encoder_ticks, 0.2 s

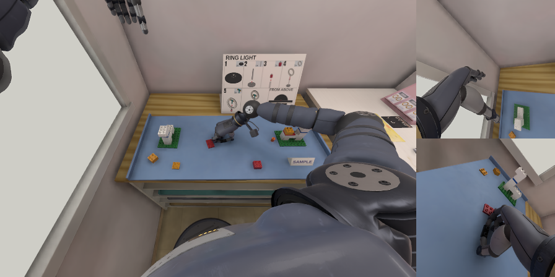R joints 48 66 -69 102 102 -48 -57, 463 -256 858, 5 2 -100, 25 97 3, 19, tips 17 20 106, 18 64 107, 6 43 74, -10 40 66, -21 39 60. L joints 115 -7 -76 41 67 -96 54, 649 -45 1311, 0 0 -100, -98 -18 0, 96, tips 15 12 123, 21 -106 124, 4 -106 125, -13 -107 122, -28 -104 102. Torso joints 725. Head -24 53. Camera 118 -29 1428, 55 -24 -80, -40 -92 0
2596,2804,1262,3206,3206,1501,1397,19,17,20,106,18,64,107,6,43,74,-10,40,66,-21,39,60,3362,1963,1182,2509,2809,959,2667,96,15,12,123,21,-106,124,4,-106,125,-13,-107,122,-28,-104,102,725,1780,2653

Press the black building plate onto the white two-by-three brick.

2596,2802,1261,3203,3206,1501,1396,2,18,31,104,20,54,102,6,43,71,-10,40,63,-20,39,57,3361,1962,1182,2505,2809,960,2665,96,15,12,123,21,-106,124,4,-106,125,-13,-107,122,-28,-104,102,725,1780,2653
